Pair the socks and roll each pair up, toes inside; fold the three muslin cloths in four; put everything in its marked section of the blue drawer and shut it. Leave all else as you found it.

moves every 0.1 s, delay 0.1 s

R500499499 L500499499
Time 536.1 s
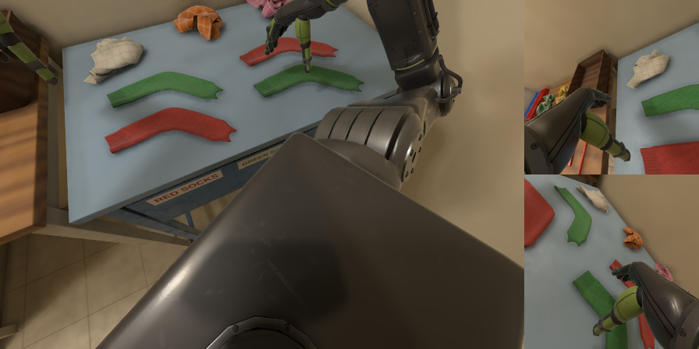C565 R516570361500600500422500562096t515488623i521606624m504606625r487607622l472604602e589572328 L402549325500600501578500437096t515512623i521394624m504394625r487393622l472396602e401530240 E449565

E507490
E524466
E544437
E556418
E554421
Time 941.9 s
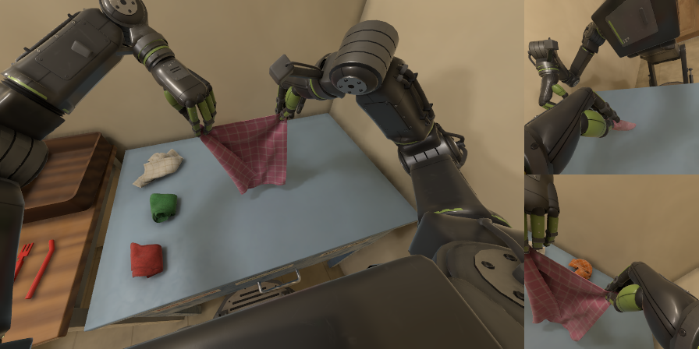C552 R514565346481597515473480594000t515545623i522552626m503547626r488547622l472549609e590570316 L465565332508600497421508560000t509454622i521453624m504447627r488453622l472452609e411542290 E485552

L501499498507513507500
L501499497507514508500e510484501
L500498497507514507500e508479499
R499499498 L500498497507513507500
L500499497507513506500e507483499
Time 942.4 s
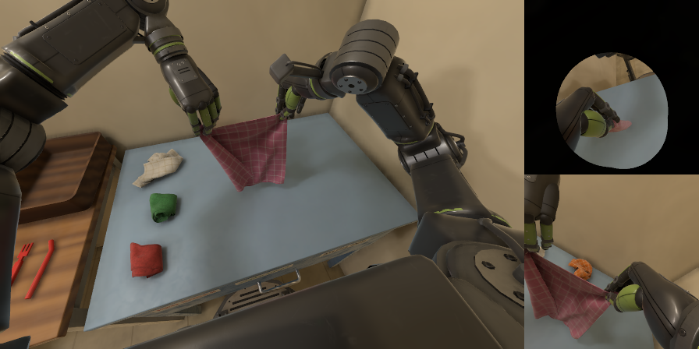C552 R514565346481597515473480594000t515545623i522552626m503547626r488547622l472549609e590570316 L465565332496600508436492576000t509454622i521453624m504447627r488454622l472452609e415535290 E485552

L500500498507514505500e506482498
L499499498507514504500e504484497
L499499497507514504500
L499499497507514503500
L499499497506515502500e501491497
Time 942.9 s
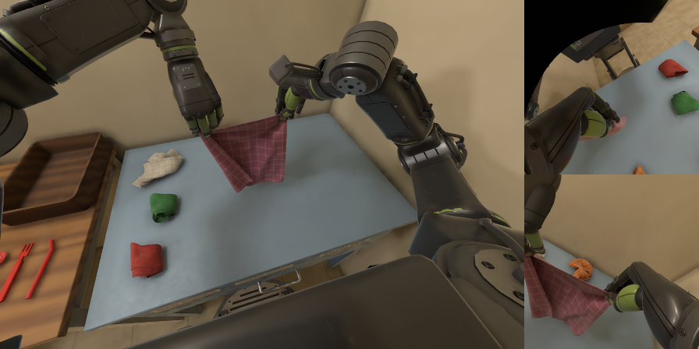C552 R513565346481597515473480594000t515545623i522552626m503547626r488547622l472549609e590570316 L465565332491597523459476588000t509454622i521453624m504447627r488454622l472452609e417527289 E485552

L499499498506515502500e501487495
L499499498506515501500
L499499497506515501500
L498500497506516501500e497496497
L498499498505516501500e498491495
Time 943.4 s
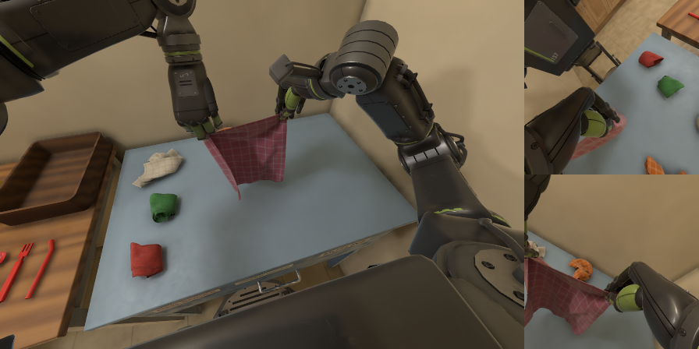C552 R513565346481597515473480594000t515545623i522552626m503547626r488547622l472549609e590570317 L465565332497593536486464592000t509454622i521453624m504447627r488454621l472452609e416523287 E485552

L498499498505515501500e499489495
L498499498504515500500
L498499498503516500500
L497500498503516500500
L497500498502516500500e496499498
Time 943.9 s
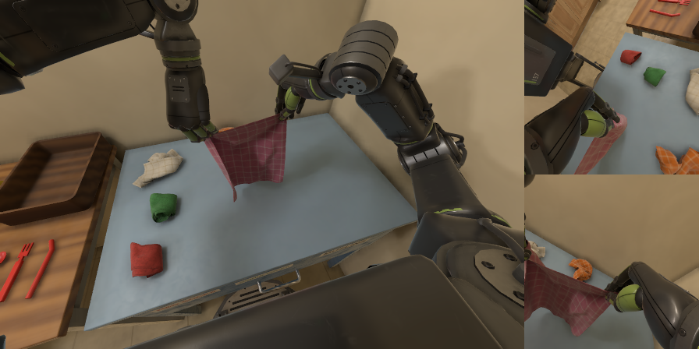C552 R513565346481597515473480594000t515545623i522552626m503547626r488547622l472549609e590570317 L465565332507590542514457589000t509453622i521453624m504446627r488455621l472452609e415520285 E485552

L497499499502517500500
L498498499501517500500
L498499498501516499500
L498499498501515499500
L497499499501514500500
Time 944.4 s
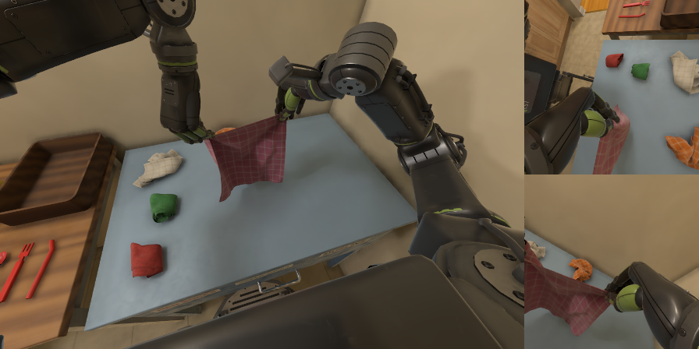C552 R513566346481597515473480594000t515545623i522552626m503547626r488547622l472549609e590570316 L465566332521589541540454579000t509453622i521453624m504446627r488457620l472452609e413521285 E485552

L497499499500512500500
L499499499500510500500
L499499499501508500500e499499499
L499499499501506500500
L499499498500504500500
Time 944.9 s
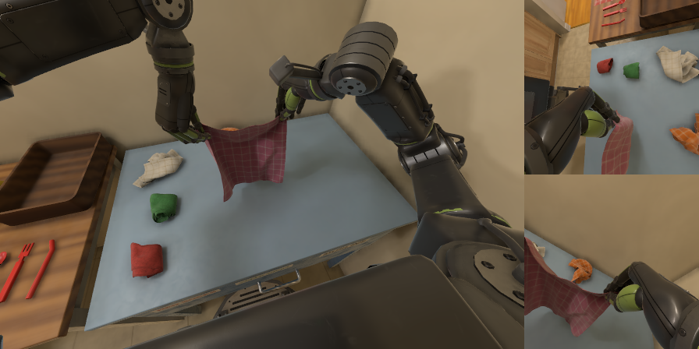C552 R514566346481597515473480594000t515545623i522552626m503547626r488547622l472549609e590570316 L464566332529589537555453569000t509453622i521453624m504446627r488454622l472452609e411522284 E485552

hold
hold
L500499499
hold
hold
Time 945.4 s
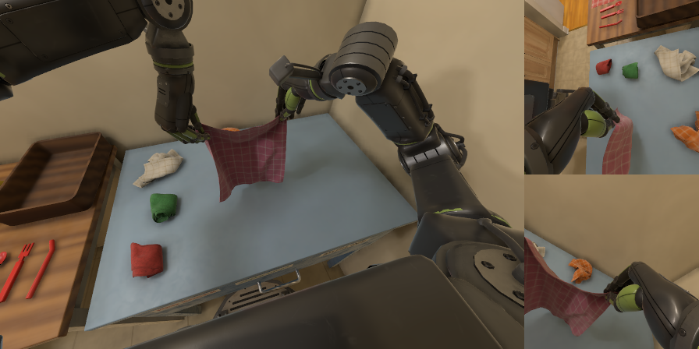C552 R514566346481597515473480594000t515545623i522552626m503547626r488547622l472549609e590570316 L464566332529589536556454569000t509453622i521453624m504446627r488454622l472452609e411522284 E485552

hold
hold
hold
hold
hold
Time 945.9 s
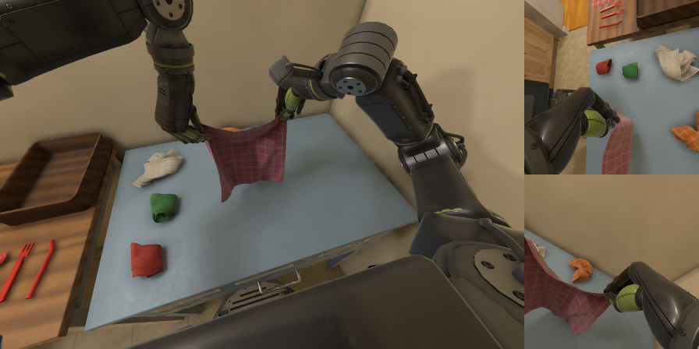C552 R514565346481597515473480594000t515545623i522552626m503547626r488547622l472549609e590570316 L464566332529589536556454569000t509453622i521453624m504446627r488454622l472452609e411522284 E485552

hold
hold
hold
hold
hold
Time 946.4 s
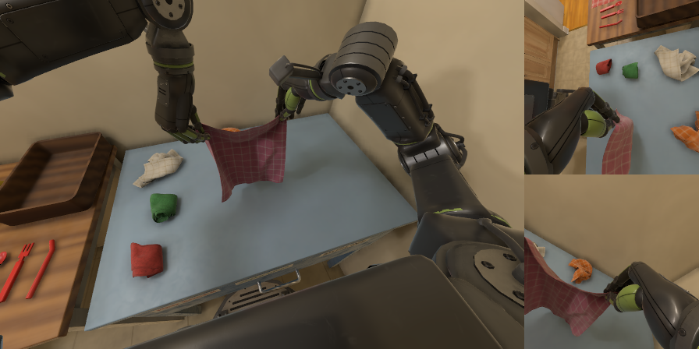C552 R513565346481597515473480594000t515545623i522552626m503547626r488547622l472549609e590570316 L464566332529589536556454569000t509454622i521453624m504446627r488454622l472452609e411522284 E485552

hold
hold
hold
hold
hold
hold
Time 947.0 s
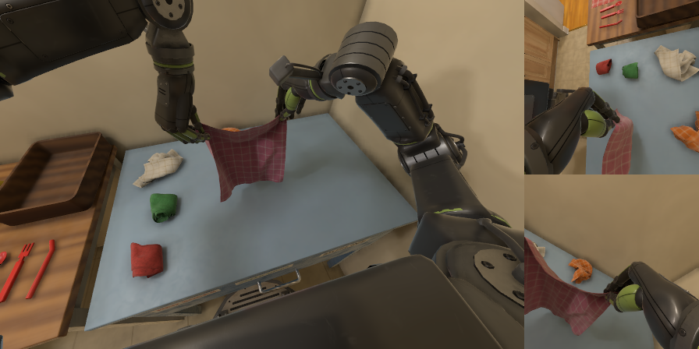C552 R513565346481597515473480594000t515545623i522552626m503547626r488547622l472549609e590570316 L464566332529589536556454569000t509453622i521453624m504446627r488454622l472452609e411522284 E485552

hold
hold
hold
hold
hold
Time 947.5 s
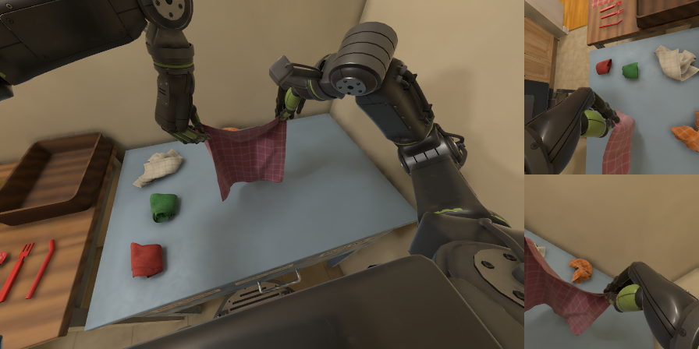C552 R514566346481597515473480594000t515545623i522552626m503547626r488547622l472549609e590570316 L464566332529589536556454569000t508454622i521453624m504445628r488454622l472452609e411522284 E485552

hold
hold
hold
hold
hold
